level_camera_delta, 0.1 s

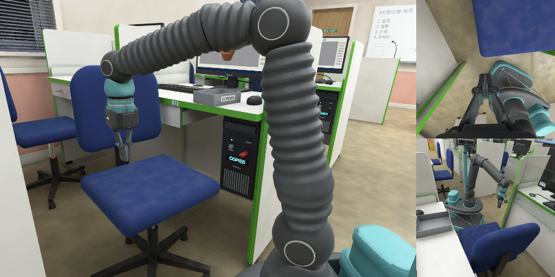R -218 271 635, 0 100 0, 77 0 64, 0. Camera 954, 1 32 95, 100 -4 0

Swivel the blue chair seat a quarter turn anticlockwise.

R472547496500519500500
